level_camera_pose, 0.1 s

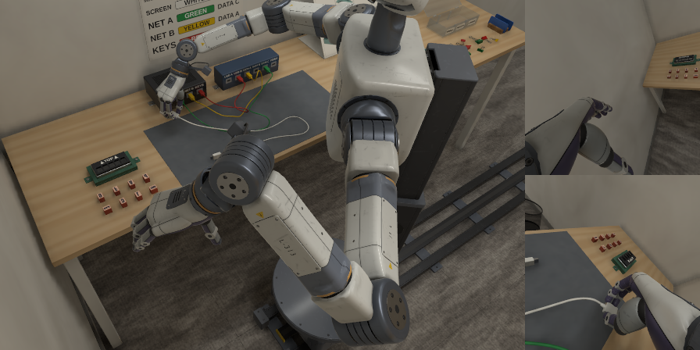R -263 1017 1165, 1 100 -1, -60 0 -80, 14, tips 15 32 124, 24 61 125, 6 61 125, -10 42 56, -22 41 51. L -111 618 406, 0 100 0, 99 0 -10, 96, tips 15 12 123, 21 -106 124, 4 -106 125, -13 -107 122, -28 -104 102. Base. Camera 1097, 3 75 66, 100 -4 0
R434754541501600499440500420014t500500500i500500500m500500500r500500500l500500500 L472655352500600500599500490096t500500500i500500500m500500500r500500500l500500500 B500500500

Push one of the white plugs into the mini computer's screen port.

R426755547500600500422500437000t504528489i498487495m499488495r500502499l500501500
